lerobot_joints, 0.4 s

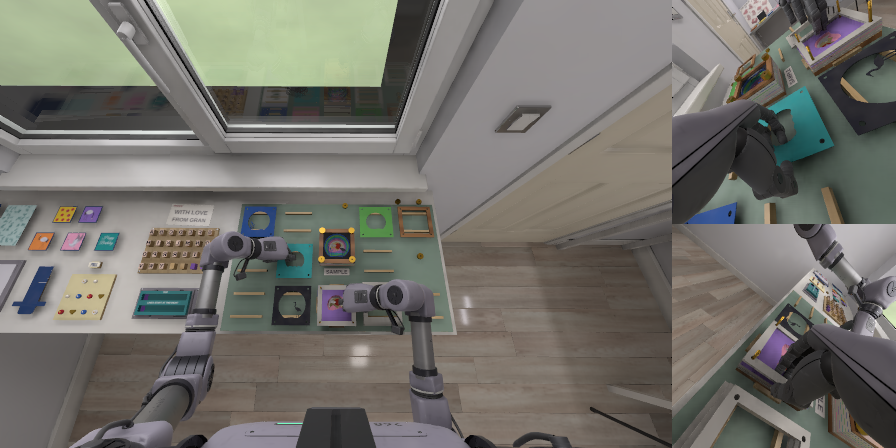R joints -21 -2 114 -144 94 90, 235 -56 49, 0 2 -100, -3 100 2, 13, tips 16 32 125, 22 60 126, 5 60 126, -12 42 56, -28 40 50. L joints 1 18 85 -125 81 95, 390 194 15, 0 1 -100, -19 98 1, 13, tips 15 -26 108, 22 -64 109, 5 -43 74, -11 -40 66, -27 -38 60. Torso joints 667. Base. Head 0 69. Camera 216 0 814, 36 0 -93, 0 -100 0
{"right_j1.pos": -21.1, "right_j2.pos": -2.4, "right_j3.pos": 114.1, "right_j4.pos": -143.9, "right_j5.pos": 94.1, "right_j6.pos": 90.1, "right_grip.pos": 14, "right_thumb_x.pos": 15.6, "right_thumb_y.pos": 31.8, "right_thumb_z.pos": 124.9, "right_index_x.pos": 21.6, "right_index_y.pos": 60.1, "right_index_z.pos": 125.9, "right_middle_x.pos": 5.0, "right_middle_y.pos": 59.7, "right_middle_z.pos": 125.9, "right_ring_x.pos": -11.7, "right_ring_y.pos": 42.5, "right_ring_z.pos": 55.7, "right_little_x.pos": -27.8, "right_little_y.pos": 40.1, "right_little_z.pos": 50.4, "left_j1.pos": 0.8, "left_j2.pos": 18.3, "left_j3.pos": 85.2, "left_j4.pos": -125.1, "left_j5.pos": 81.2, "left_j6.pos": 95.5, "left_grip.pos": 14, "left_thumb_x.pos": 15.4, "left_thumb_y.pos": -25.5, "left_thumb_z.pos": 108.2, "left_index_x.pos": 22.5, "left_index_y.pos": -64.2, "left_index_z.pos": 109.3, "left_middle_x.pos": 5.0, "left_middle_y.pos": -43.4, "left_middle_z.pos": 73.8, "left_ring_x.pos": -11.3, "left_ring_y.pos": -40.1, "left_ring_z.pos": 66.0, "left_little_x.pos": -27.1, "left_little_y.pos": -37.7, "left_little_z.pos": 59.6, "t1.pos": 666.6, "forward.pos": 0.0, "left.pos": 0.0, "turn_left.pos": 0.0, "pan.pos": 0.1, "tilt.pos": 68.7}

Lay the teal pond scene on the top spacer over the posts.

{"right_j1.pos": -19.8, "right_j2.pos": 2.0, "right_j3.pos": 119.0, "right_j4.pos": -139.5, "right_j5.pos": 97.7, "right_j6.pos": 95.5, "right_grip.pos": 27, "right_thumb_x.pos": 15.5, "right_thumb_y.pos": 25.8, "right_thumb_z.pos": 124.4, "right_index_x.pos": 22.6, "right_index_y.pos": 67.3, "right_index_z.pos": 124.9, "right_middle_x.pos": 5.0, "right_middle_y.pos": 66.9, "right_middle_z.pos": 125.0, "right_ring_x.pos": -11.7, "right_ring_y.pos": 41.7, "right_ring_z.pos": 61.7, "right_little_x.pos": -26.7, "right_little_y.pos": 38.0, "right_little_z.pos": 56.8, "left_j1.pos": 0.8, "left_j2.pos": 18.2, "left_j3.pos": 85.2, "left_j4.pos": -125.2, "left_j5.pos": 81.2, "left_j6.pos": 95.5, "left_grip.pos": 10, "left_thumb_x.pos": 16.3, "left_thumb_y.pos": -28.3, "left_thumb_z.pos": 107.5, "left_index_x.pos": 22.3, "left_index_y.pos": -60.4, "left_index_z.pos": 107.8, "left_middle_x.pos": 5.0, "left_middle_y.pos": -43.4, "left_middle_z.pos": 71.8, "left_ring_x.pos": -11.3, "left_ring_y.pos": -40.1, "left_ring_z.pos": 64.0, "left_little_x.pos": -27.1, "left_little_y.pos": -37.7, "left_little_z.pos": 57.6, "t1.pos": 666.6, "forward.pos": -0.1, "left.pos": 0.2, "turn_left.pos": 0.0, "pan.pos": 0.0, "tilt.pos": 68.6}
